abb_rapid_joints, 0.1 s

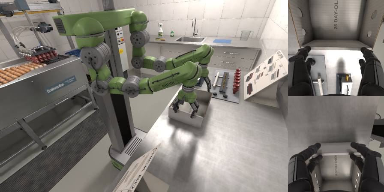R joints -22 -3 78 39 117 152 -41, 504 -26 107, -1 1 -100, -100 1 1, 77, tips 19 -47 147, 18 46 147, -18 47 148, -18 -47 147. L joints 12 -9 80 44 68 -156 55, 509 286 106, 0 -1 -100, -100 2 0, 126, tips 18 72 147, 18 -74 146, -18 -74 147, -18 74 146. Torso joints 737. Base. Camera 634 -604 623, -47 67 -57, 84 53 -8
T_ROB_R: MoveAbsJ [-21.6,-3.1,78.2,39.1,117.2,151.9,-40.8], vmax, fine, tool0;
T_ROB_R: g_MoveTo 77.4;
T_ROB_R: Set_thumb [18.7,-47.2,146.9];
T_ROB_R: Set_index [18.4,46.2,147.1];
T_ROB_R: Set_middle [-18.4,47.3,147.5];
T_ROB_R: Set_ring [-18.4,-47.3,146.7];
T_ROB_L: MoveAbsJ [11.8,-8.6,80.3,44.0,67.5,-156.2,54.6], vmax, fine, tool0;
T_ROB_L: g_MoveTo 126.1;
T_ROB_L: Set_thumb [18.4,72.4,147.1];
T_ROB_L: Set_index [18.4,-73.7,146.3];
T_ROB_L: Set_middle [-18.4,-74.1,146.6];
T_ROB_L: Set_ring [-18.4,74.4,146.2];
Set_torso [737.2];
Set_base [0.0,0.0,0.0];

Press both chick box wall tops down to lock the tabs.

T_ROB_R: MoveAbsJ [-22.1,-3.9,79.2,39.2,116.3,152.2,-40.9], vmax, fine, tool0;
T_ROB_R: Set_thumb [18.7,-47.1,147.0];
T_ROB_R: Set_index [18.4,46.5,147.2];
T_ROB_R: Set_middle [-18.4,47.6,148.1];
T_ROB_R: Set_ring [-18.4,-46.1,147.1];
T_ROB_L: MoveAbsJ [11.7,-9.5,81.4,44.3,67.5,-156.6,54.8], vmax, fine, tool0;
T_ROB_L: Set_thumb [18.4,72.1,147.5];
T_ROB_L: Set_index [18.4,-72.6,146.7];
T_ROB_L: Set_middle [-18.4,-74.7,146.7];
T_ROB_L: Set_ring [-18.4,73.5,146.0];
Set_base [0.1,-0.1,0.0];
